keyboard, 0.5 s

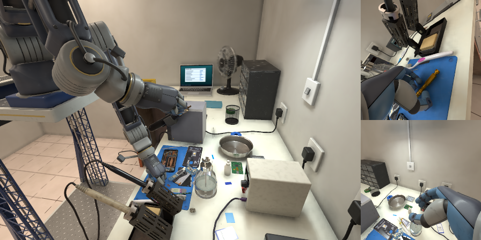R -35 167 413, 13 69 71, 98 1 -19, 24, tips 13 21 104, 20 58 105, 5 58 105, -9 34 55. L -121 514 481, 0 100 0, -72 0 69, 12, tips 14 -22 91, 15 -57 92, 5 -36 63, -9 -34 55. Camera 516, -3 45 89, 100 6 0

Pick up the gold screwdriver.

L> f4
